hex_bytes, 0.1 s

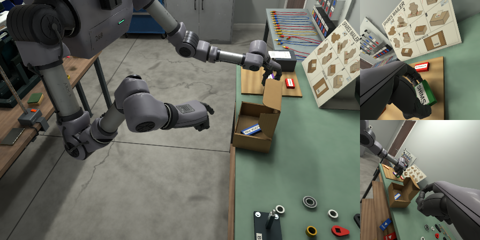R 25 523 543, 29 94 18, 79 -34 51, 0, tips 33 78 94, 26 110 121, 5 40 64, -11 38 59, -27 37 54. L 419 757 1099, 0 100 0, -90 0 -44, 55, tips 15 -10 124, 23 -80 126, 5 -80 125, -12 -42 56, -28 -39 51. Base. Camera 1660, -4 67 74, 100 5 0

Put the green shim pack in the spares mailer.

800800800800800800FFF8008008008008008008008008008008008008008008008598A97E38118048E694D800800800800800800800800800800800800800800800800800800
